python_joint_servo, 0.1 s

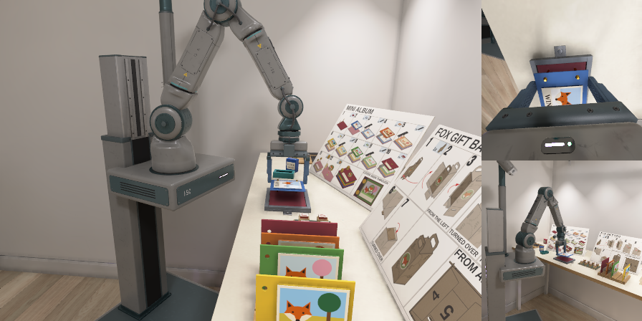R joints -23 22 -2 129 -11 30 96, 425 114 57, 4 -10 -99, 91 41 -1, 99. Torso joints 479. Base. Camera 791 -773 370, -50 83 -26, 86 52 0
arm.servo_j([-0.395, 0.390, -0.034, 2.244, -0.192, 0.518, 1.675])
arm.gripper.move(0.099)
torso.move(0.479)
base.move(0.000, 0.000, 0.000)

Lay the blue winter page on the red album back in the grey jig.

arm.servo_j([-0.407, 0.401, -0.042, 2.245, -0.203, 0.508, 1.689])
arm.gripper.move(0.090)
